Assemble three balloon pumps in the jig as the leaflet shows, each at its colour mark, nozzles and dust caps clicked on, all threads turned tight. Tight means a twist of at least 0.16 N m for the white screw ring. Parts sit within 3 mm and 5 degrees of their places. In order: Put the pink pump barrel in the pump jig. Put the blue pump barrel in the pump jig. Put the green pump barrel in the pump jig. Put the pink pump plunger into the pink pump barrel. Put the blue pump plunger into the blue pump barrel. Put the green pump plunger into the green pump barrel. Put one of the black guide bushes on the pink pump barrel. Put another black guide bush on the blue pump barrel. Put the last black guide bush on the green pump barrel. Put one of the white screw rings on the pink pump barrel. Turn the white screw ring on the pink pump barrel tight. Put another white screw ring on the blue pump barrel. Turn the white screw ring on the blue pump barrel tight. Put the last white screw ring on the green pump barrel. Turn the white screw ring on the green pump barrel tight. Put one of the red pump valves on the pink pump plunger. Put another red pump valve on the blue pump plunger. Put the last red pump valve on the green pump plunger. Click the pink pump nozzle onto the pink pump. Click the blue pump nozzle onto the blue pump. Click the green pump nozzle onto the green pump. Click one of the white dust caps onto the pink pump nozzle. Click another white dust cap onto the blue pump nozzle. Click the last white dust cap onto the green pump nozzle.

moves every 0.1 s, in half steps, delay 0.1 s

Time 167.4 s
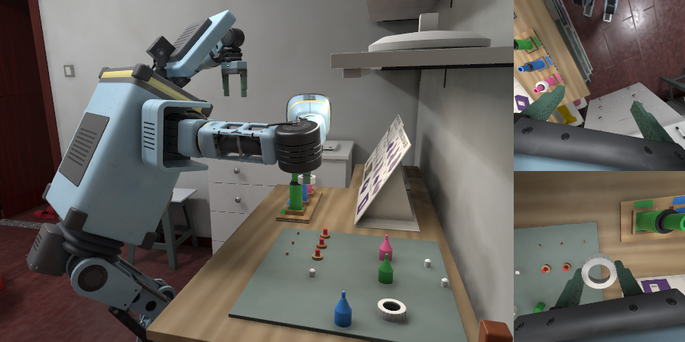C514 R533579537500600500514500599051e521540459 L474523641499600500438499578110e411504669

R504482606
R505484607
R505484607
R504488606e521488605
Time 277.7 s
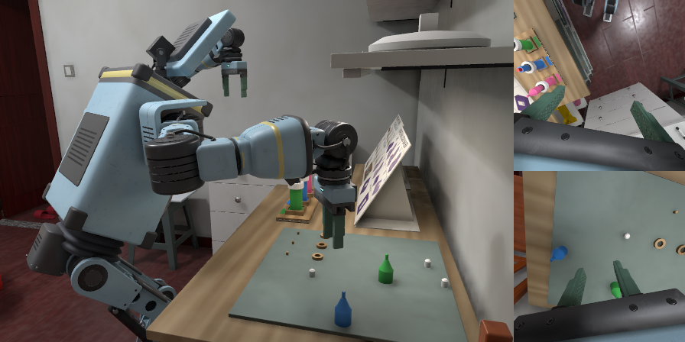C514 R538588442501600501480500598047e462540422 L474524641499600500438500578110e411504669

R502524399e496502500
R501528425e500506500
R501530452
R502522478
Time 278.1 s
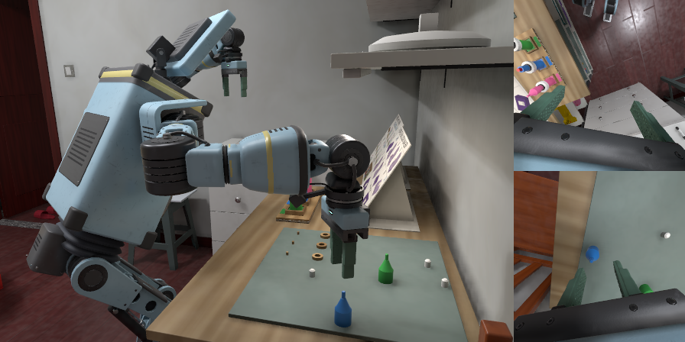C514 R538593421501600501480499598047e461540422 L474523641500600500438500579110e411503669

hold
hold
hold
R499518503
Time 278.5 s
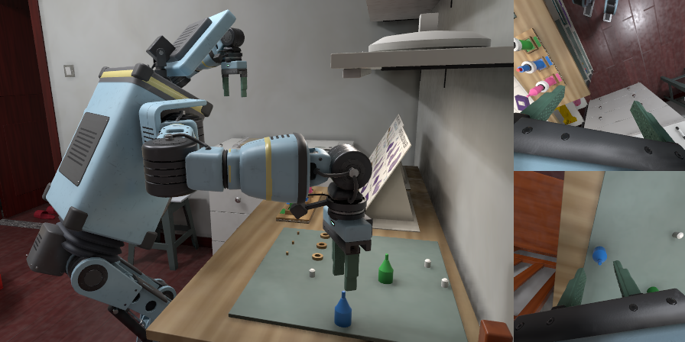C514 R539596418501600501480499598047e461541422 L474523641499600500438500578110e411503669

R499538503
R500548500
R502550499
R500552500
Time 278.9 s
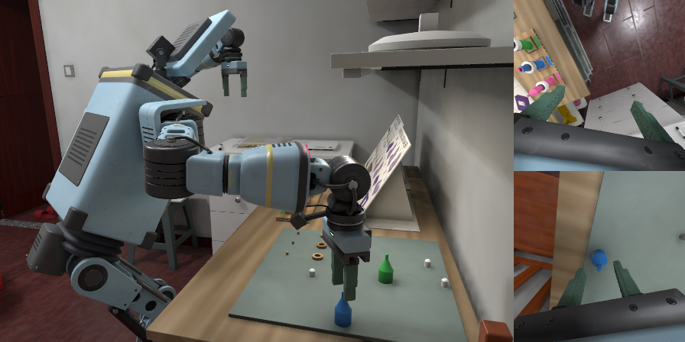C514 R539603418501600501480500598047e461542422 L474523641499600500438500578110e411503669

R500550500e505516502 Le500498500
R500540500e503516501
R500530500e504512500
R500516500
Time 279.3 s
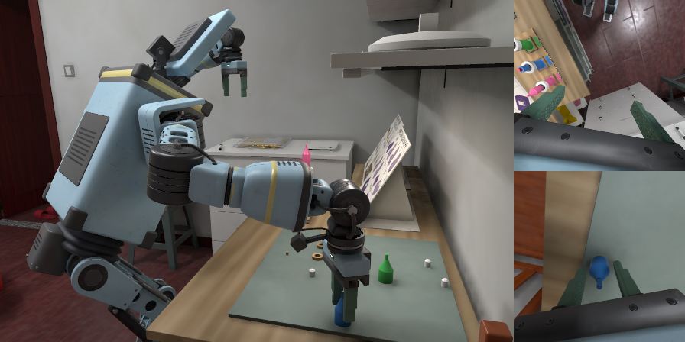C514 R539613418501600501480500598047e462544422 L474523641499600500438500579110e411503669

hold
hold
R500500500500500500460
R500500500500500500460
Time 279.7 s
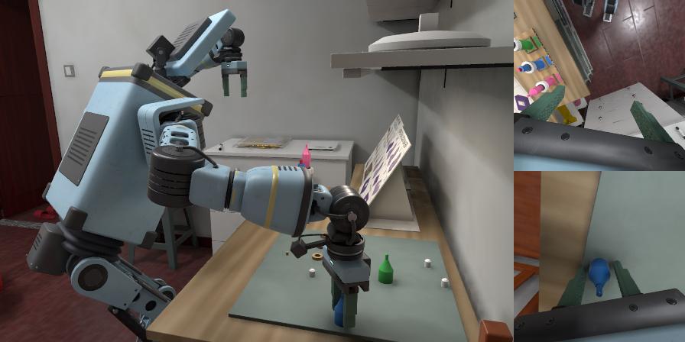C514 R539615418501600501480500598047e463545422 L474523641499600500438500579110e411503669

R500500500500500500462
hold
hold
hold
R500472504
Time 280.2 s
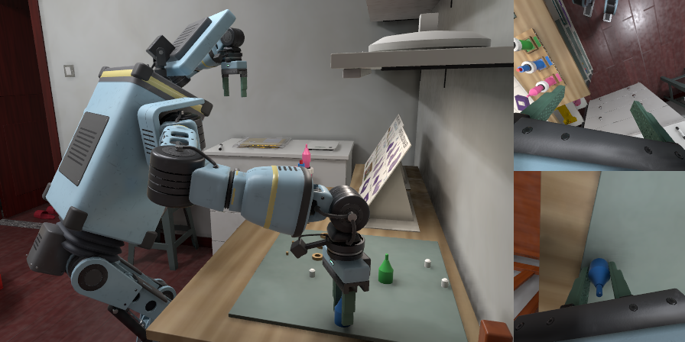C514 R539615418501600501480500598031e463545422 L474523641499600500438500578110e411503669

R499444515
R499434543
R501436568
R503450587e504496500
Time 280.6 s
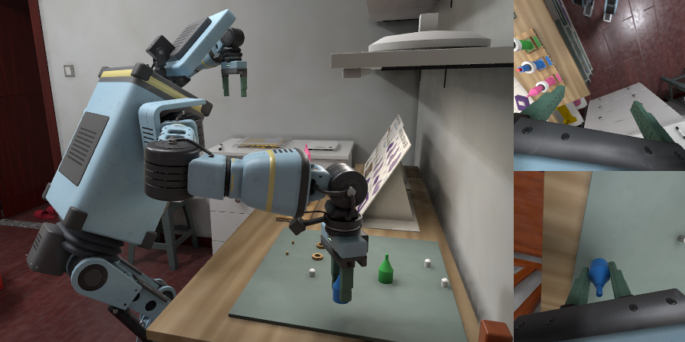C514 R539604425501600500480500598031e461542422 L474523641499600500438500578110e411503669

R503464597e516502502
R503474604e525496503
R500480605e532496505
R500482607e534498506
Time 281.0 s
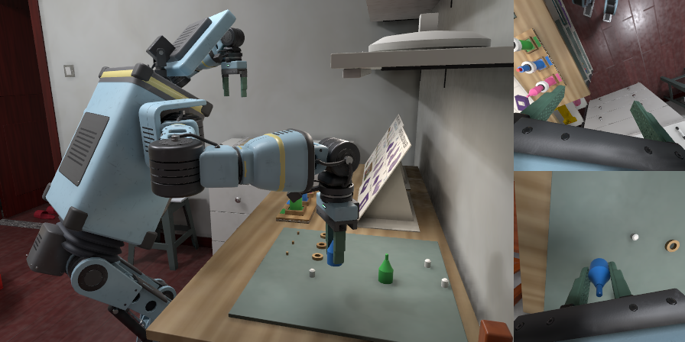C514 R539596446501600500480500598031e464541422 L474523641499600500438500579110e411503669

R502482604e544500509
R502480606e552500512
R504480606e557496514
R500484605e566500522
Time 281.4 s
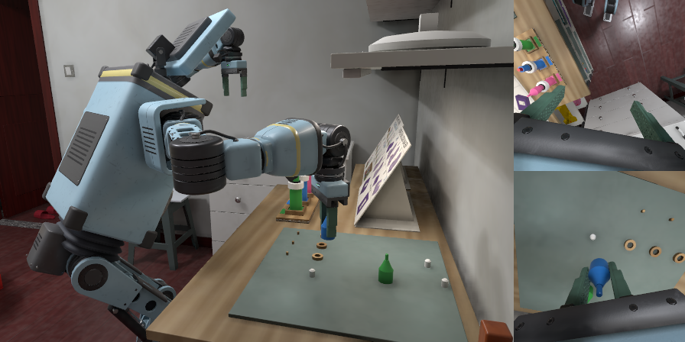C514 R538592469501600500480500598031e473540424 L474523641499600500438500578110e411503669

R502480604
R502482604
R502482604
R502480604
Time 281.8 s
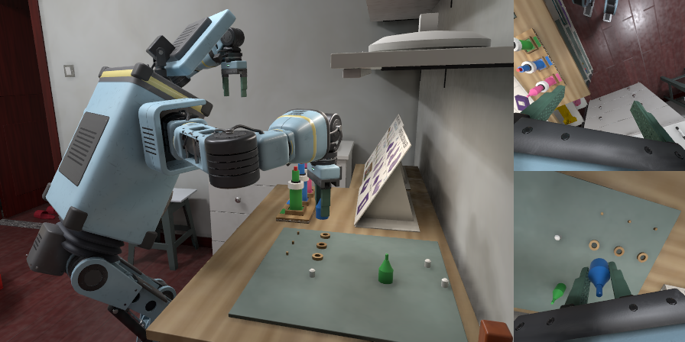C514 R538588492501600500480500598031e488540430 L474523641499600500438500578110e411503669

R500480605
R502482604
R502482604
R500482605
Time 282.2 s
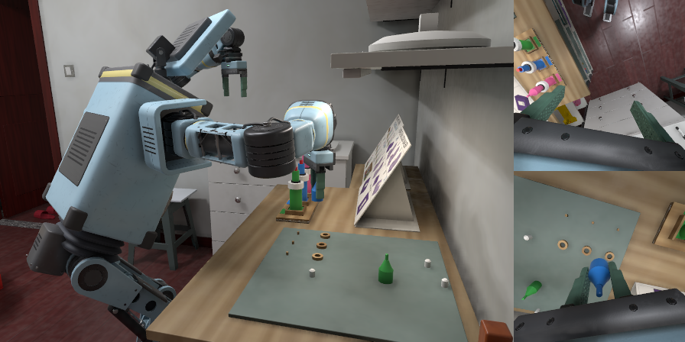C514 R538584514501600500480500598031e505538442 L474523641499600500438500578110e411503669

R500482605
R502482604500500500500e565486586
R500482605e560480588
R500482605
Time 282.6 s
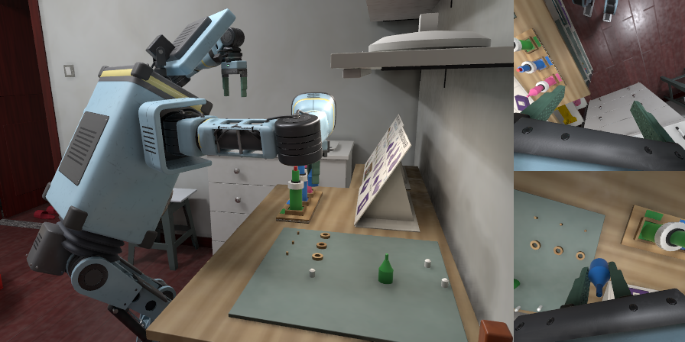C514 R537580537500600500480500598031e521536460 L474523641499600500438500579110e411503669

R499482603
R500480605
R497484604
R497484604
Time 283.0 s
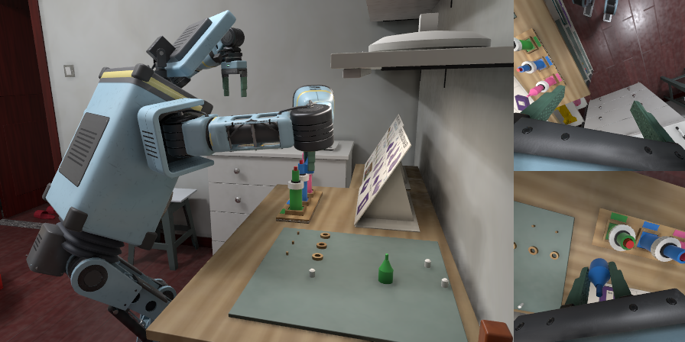C514 R537576560500600500480500598031e530533481 L474523641499600500438500578110e411503669

R497482604
R497484604e507480602
R498486601
R497494582
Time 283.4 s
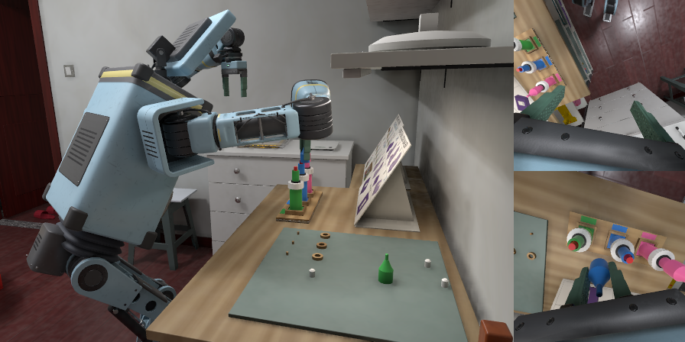C514 R536572583500600500480500598031e533530504 L474523641499600500438499579110e411503669

R498502556
R500502528
R501502508
hold
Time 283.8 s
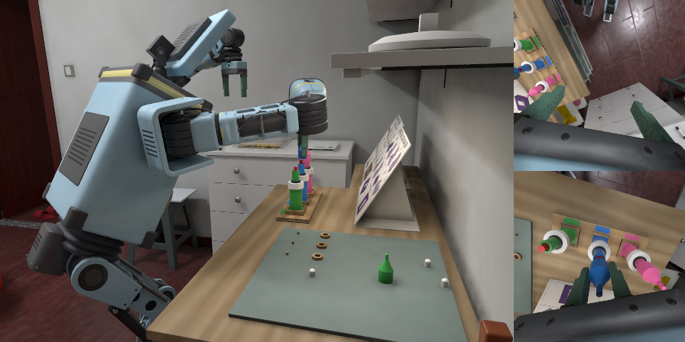C514 R535572593500600500480500598031e532529517 L474523641499600500438500579110e411503669

hold
hold
R497504499
R497508499
R497510499
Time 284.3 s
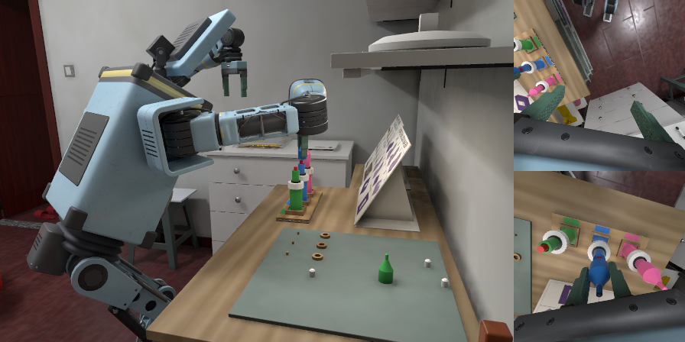C514 R535573593500600500480500598031e533529517 L474523641499600500438500579110e411503669

R497510499
R496510500
R496510500
R497510499
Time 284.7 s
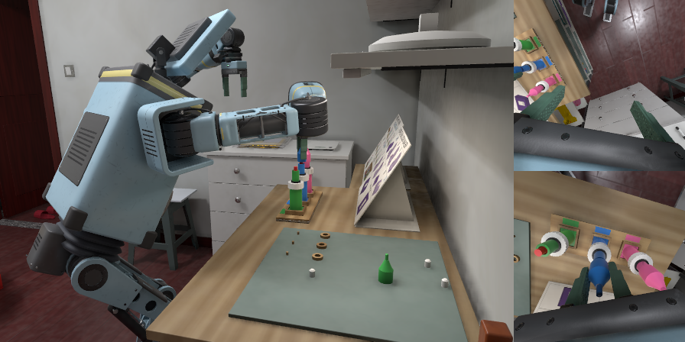C514 R534575593500600500480500598031e533530516 L474523641499600500438500579110e411503669

R497510499
R497512499
R500512500
R500510500
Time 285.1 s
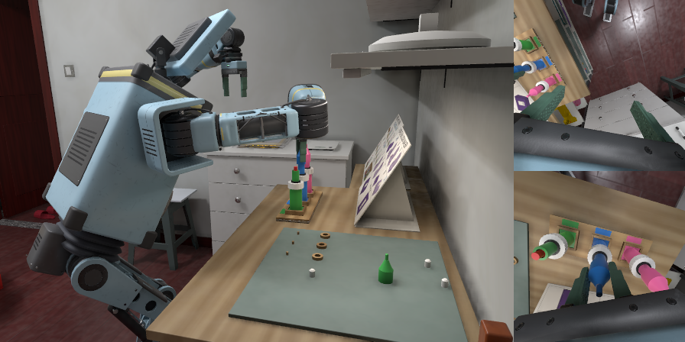C514 R534577593500600500480500598031e533532516 L474523641499600500438500578110e411503669

R500510500
R500512500
R500514500
R499516498
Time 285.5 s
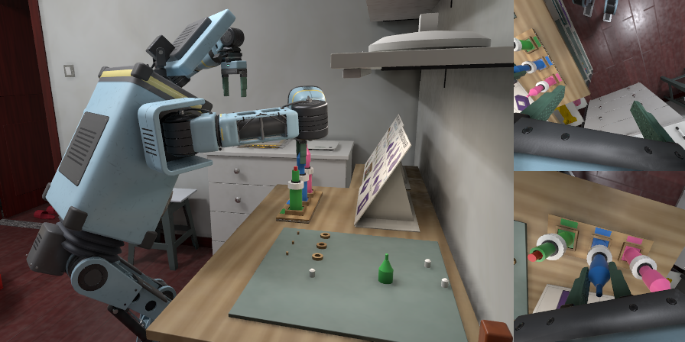C514 R534579593500600501480499598031e533532516 L474523641499600500438500578110e411503669

R499518498
R499520498
R499522498
R499518498
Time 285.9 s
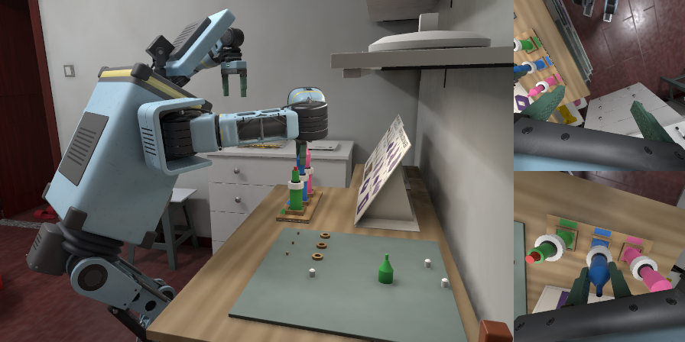C514 R534580593501600501480499598031e533533516 L474523641499600500438500579110e411503669

R502508499
R502502499
R499500498
hold
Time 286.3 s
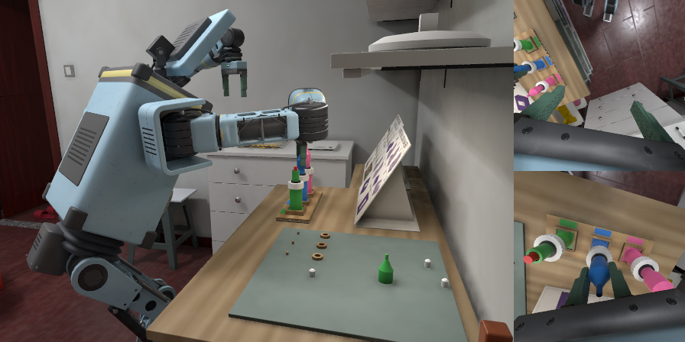C514 R534581593500600501480499598031e533534516 L474523641499600500438500578110e411503669

hold
hold
R500500500498500501515
hold
hold
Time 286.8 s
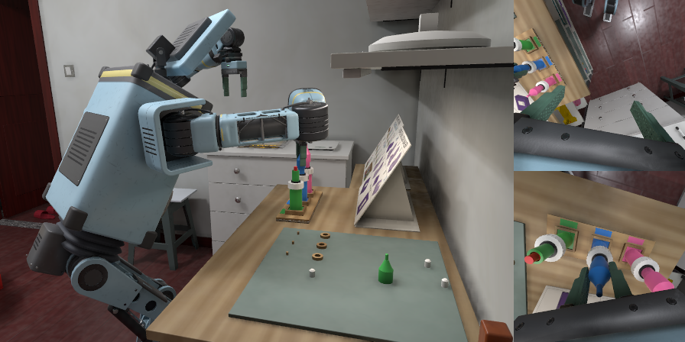C514 R534581593500600500480500598039e533534516 L474523641499600500438500578110e411503669

hold
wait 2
R500472500
R500444496500500500503e498470494
R503426480e498460484
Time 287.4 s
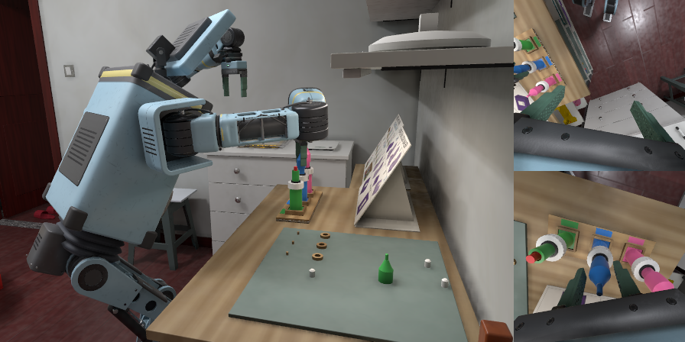C514 R534578593500600500480500598046e533533516 L474523641499600500438500579110e411503669

R506430461500500500500e498464467
R512454436e500480440
R514488415
R517512406
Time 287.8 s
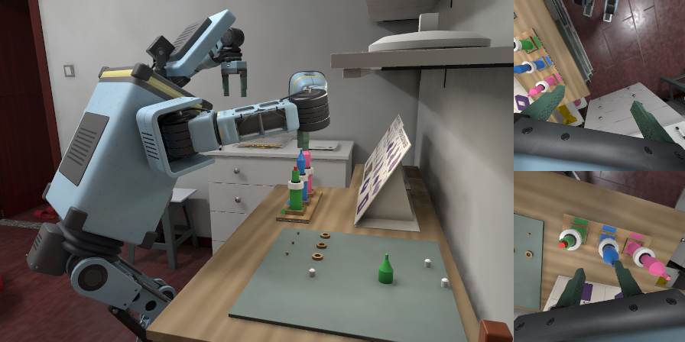C514 R535565585500600500480500598049e533526509 L474523641499600500438500579110e411503669

R516528404
R516534402
R518534401
R518534403
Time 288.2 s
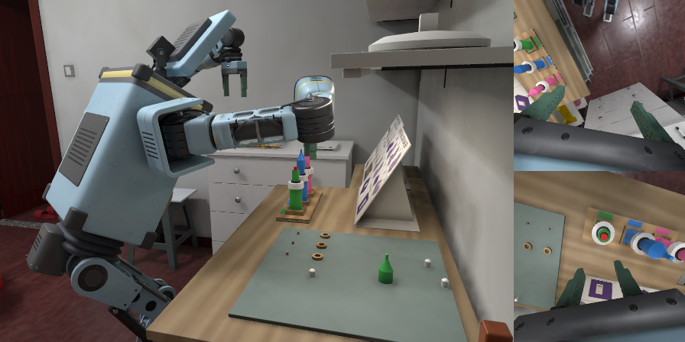C514 R539570564500600500480500598049e532530488 L474523641499600500438500578110e411503669

R518534403
R518534403
R520532402e459508415
R520530402
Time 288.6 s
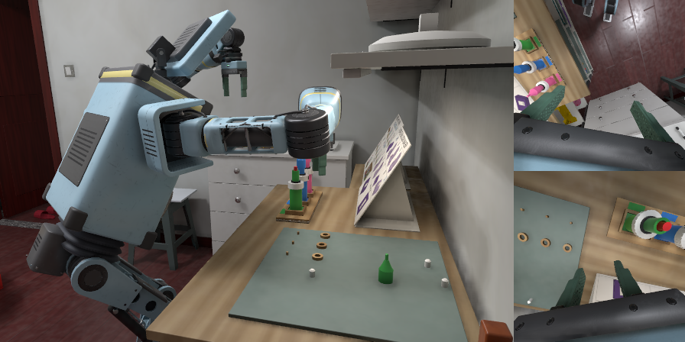C514 R544577543500600500480500598049e525535468 L474523641499600500438500578110e411503669

R520528402
R522528401
R526524400
R527520402500500500500
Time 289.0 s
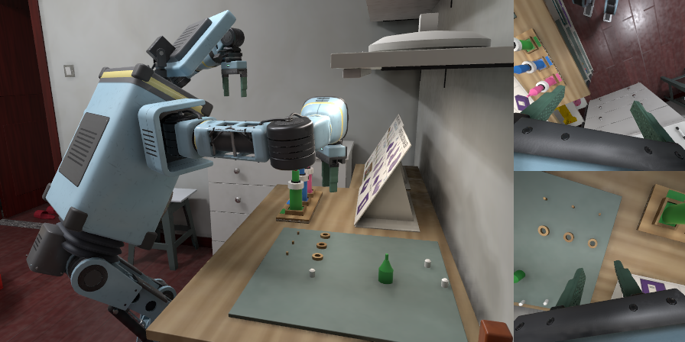C514 R549584521500600500480500598049e515538452 L474523641499600500438500578110e411503669

R527518402
R528516401
R530514400
R530512400
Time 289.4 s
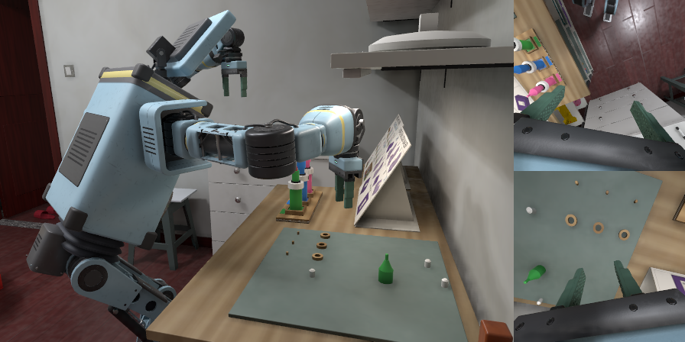C514 R555588500500600501480499598049e504539441 L474523641499600500438500578110e411503669

R532512400
R532510400
R533508402
R533510402
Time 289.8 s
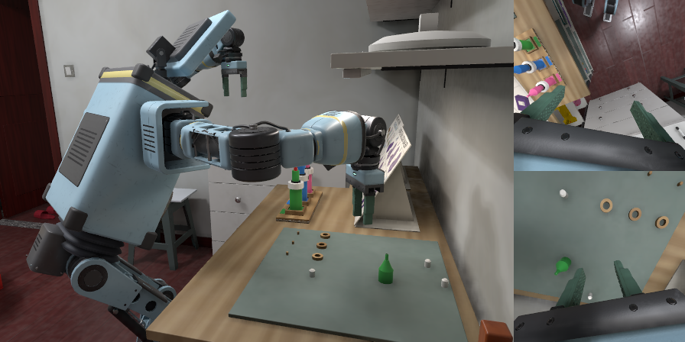C514 R562590478500600501480499598049e497539436 L474523641499600500438500578110e411503669

R531516407e492506495 Le500498500
R524522429
R515526456
R507520480
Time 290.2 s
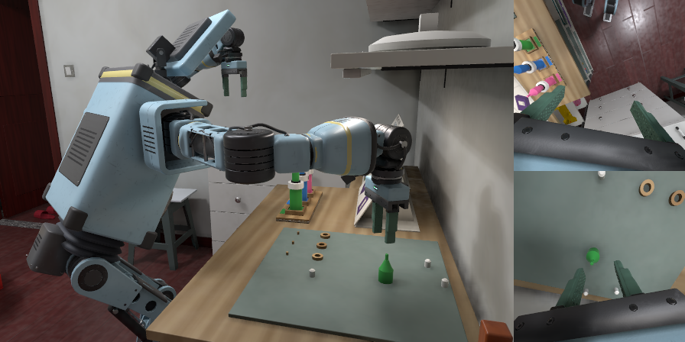C514 R569593459500600501480499598049e495539434 L474523641499600500438500579110e411503669

R502506495
hold
hold
R500518500
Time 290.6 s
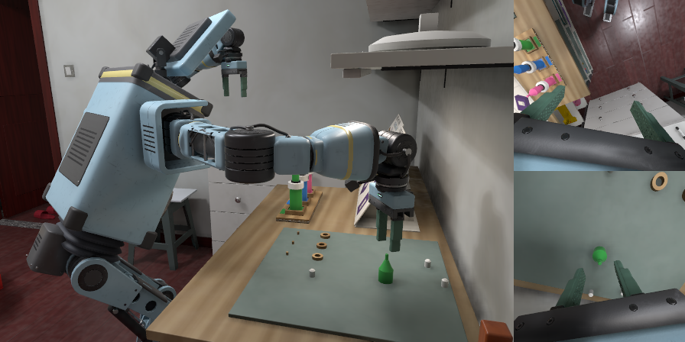C514 R570596456500600500480500598049e496539435 L474523641499600500438500578110e411503669

R500538500
R498548501
R498552501
R500552500
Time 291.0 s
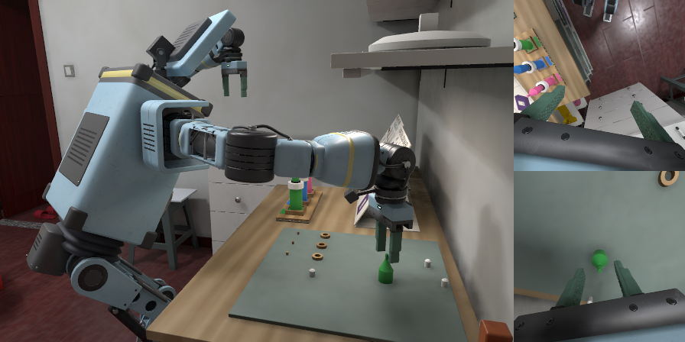C514 R570604456500600500480500598049e496539435 L474523641499600500438500578110e411503669

R500550500
R500542500
R500530500
R500516500
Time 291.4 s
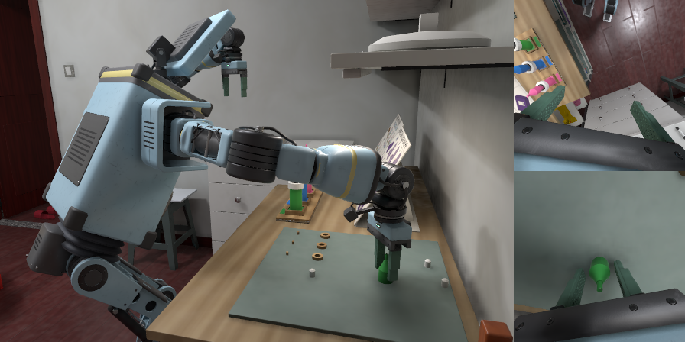C514 R570614456500600500480500598049e498540436 L474523641499600500438500578110e411503669

R500506500
hold
R500498500500500500460
R500498500500500500460
R500500500500500500460
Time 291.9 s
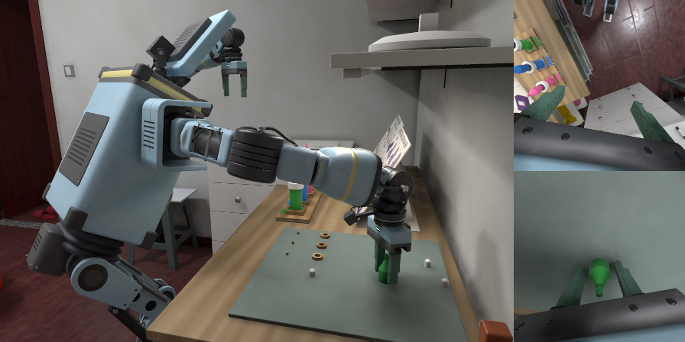C514 R570615457500600500480500598048e498540436 L474523641499600500438500578110e411503669

R500500500500500500466
hold
hold
R499474503
R497448510
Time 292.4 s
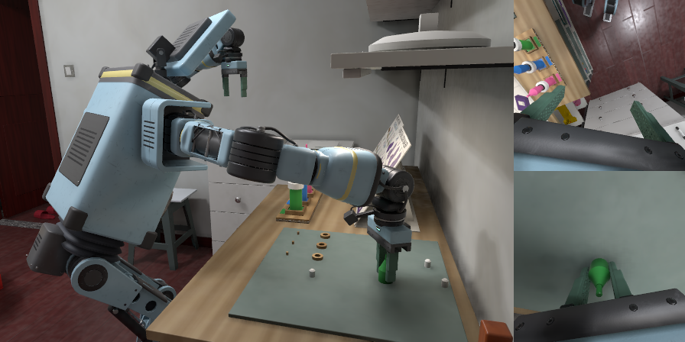C514 R570615457500600500480500598031e498540436 L474523641499600500438500578110e411503669

R491432531
R482430554e493502492
R475442574e497504497
R471458586e505502502
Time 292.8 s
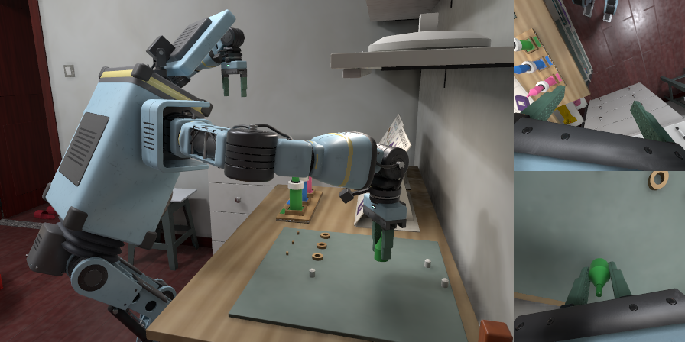C514 R568602463501600500480500598031e496539435 L474523641499600500438500578110e411503669

R469470591
R468474594
R468474594
R468474594
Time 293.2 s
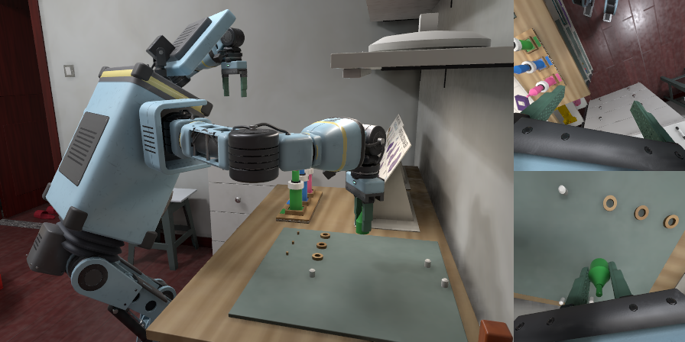C514 R561594482501600500480500598031e498539436 L474523641499600500438500578110e411503669

R468474594
R468474594
R468474594
R467474592
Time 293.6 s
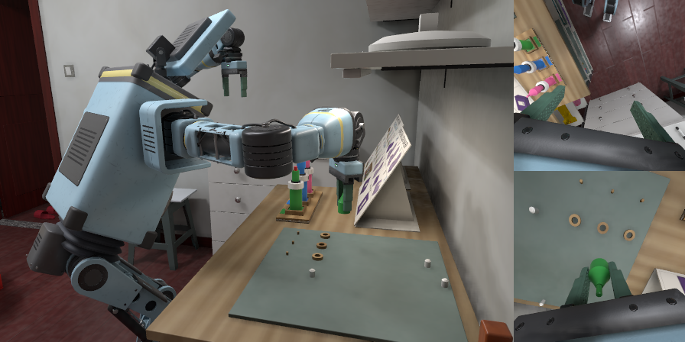C514 R553588502501600500480500598031e505538442 L474523641499600500438500578110e411503669

R468476594
R468476594
R469474593e550488558
R469474593e548484563
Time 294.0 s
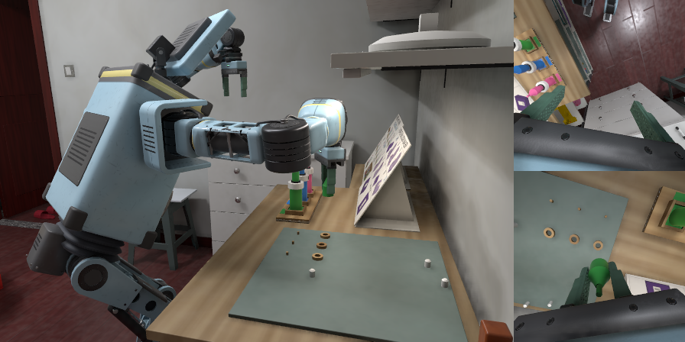C514 R546583523500600500480500598031e515538452 L474523641499600500438500578110e411503669

R468474594e546484570
R467476592e543484573
R468476594
R468476594
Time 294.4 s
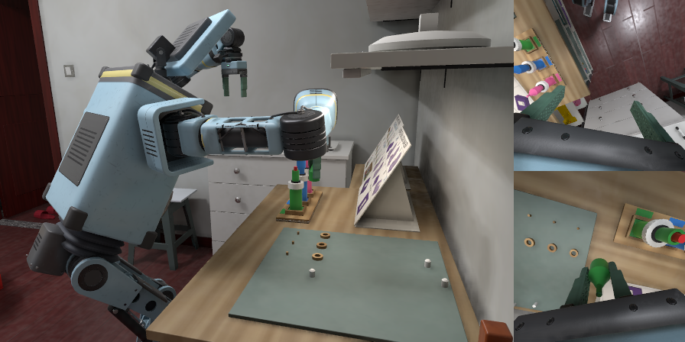C514 R538577543500600500480500598031e525534467 L474523641499600500438500578110e411503669

R469478591
R470480589
R476488571
R483498550
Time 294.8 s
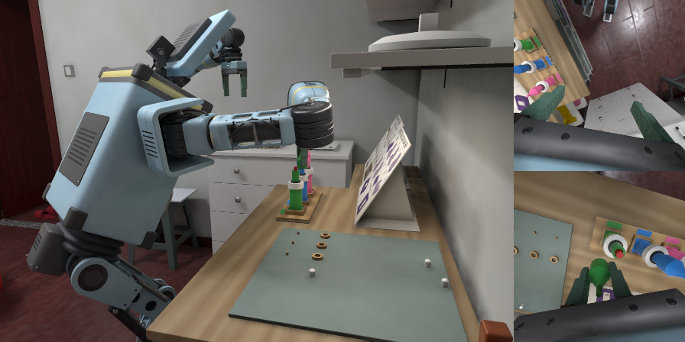C514 R531572562500600500480500598031e532531486 L474523641499600500438500578110e411503669

R492502524
hold
R500500500
hold
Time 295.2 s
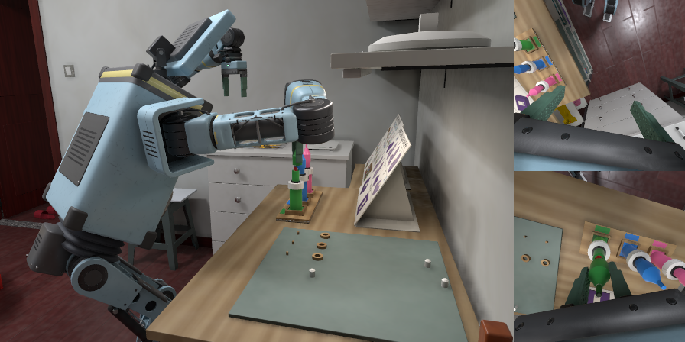C514 R528572569500600500480500598031e533531493 L474523641499600500438500579110e411503669

hold
R499504498
R497508499e499494498
R497512499
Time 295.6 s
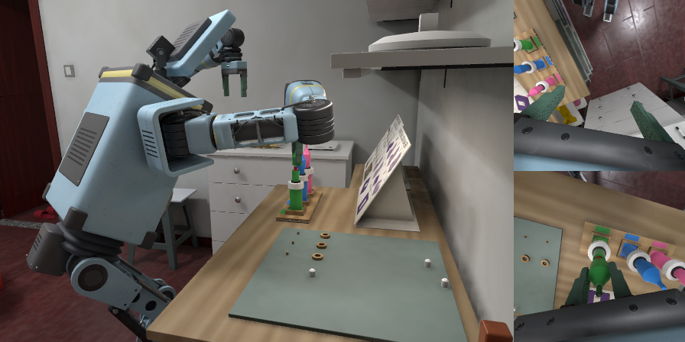C514 R528573569500600500480500598031e533531493 L474523641499600500438500579110e411503669

R496510500
R496510500
R497510499
R497512499
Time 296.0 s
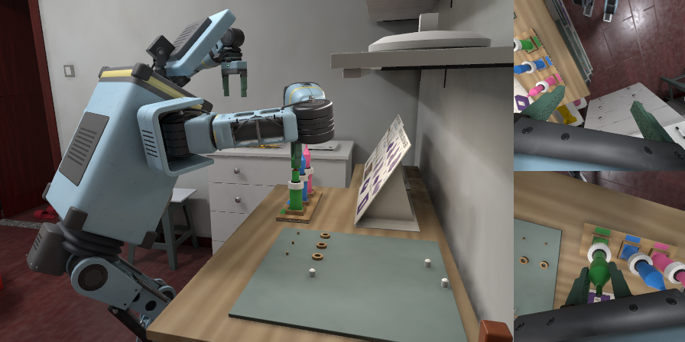C514 R527575569500600500480500598031e533531492 L474523641499600500438500578110e411503669

R497510499
R497510499
R498510501
R500512500
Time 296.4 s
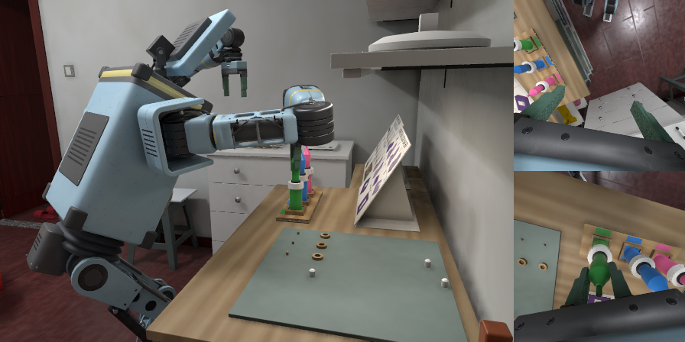C514 R527577569500600500480500598031e533532492 L474523641499600500438500578110e411503669

R500512500
R500512500
R500514500
R500516500
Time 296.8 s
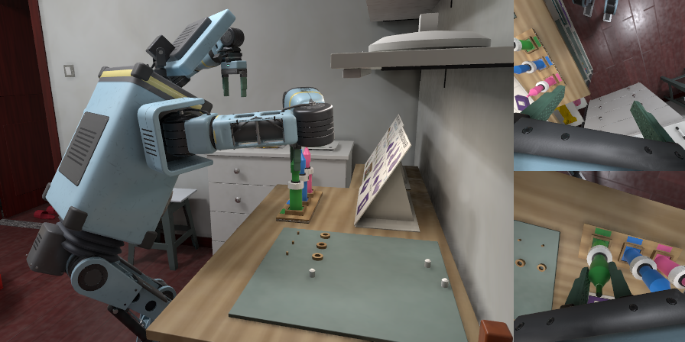C514 R527579569500600500480500598031e533533492 L474523641499600500438500578110e411503669

R500518500
R499520498
R499522498
R499516498
